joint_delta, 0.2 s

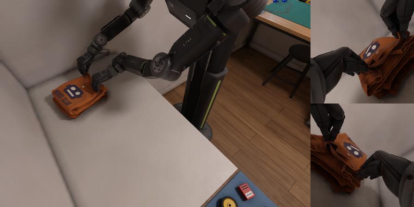R joints 3 39 -22 85 68 -17 -33, 526 -277 79, 37 15 -92, 84 36 40, 0, tips 9 32 106, 14 44 106, 1 42 107, -10 38 102, -23 40 92. L joints 38 -11 -92 55 -30 -70 103, 504 -146 79, 48 0 -88, -88 -1 -48, 0, tips 13 -33 106, 19 -45 106, 3 -44 107, -11 -38 102, -23 -40 92. Torso joints 861. Base. Camera 529 539 738, -29 -54 -79, -88 48 -1

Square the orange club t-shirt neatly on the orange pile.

Rt505524492i502487495m502492496r500500500l500501500 L498501499504499496499500t501476491i498511496m501509496r500500500l500500500 B500500500
